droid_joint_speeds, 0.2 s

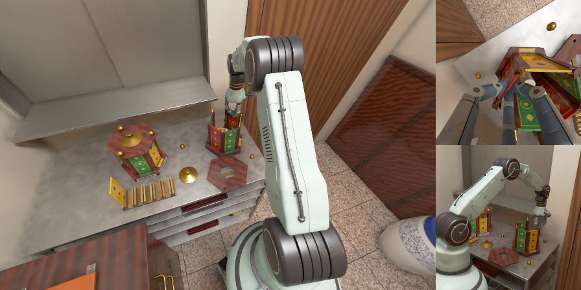R joints 27 44 73 2 58 -134, 541 -277 177, -1 -1 -100, -29 96 -1, 0, tips 0 -11 146, 6 4 146, -6 4 146. Torso joints 310. Base. Head -34 51. Camera 32 167 756, 52 -35 -78, -56 -83 0

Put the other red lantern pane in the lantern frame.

[0.01, 0.03, 0.01, 0.00, -0.04, -0.01, 1.00, 0.000, -0.049, 0.026, 0.058, 0.038, 0.043, -0.060, 0.035, 0.044, 0.000, 0.000, 0.000, 0.00, 0.00, 0.00]
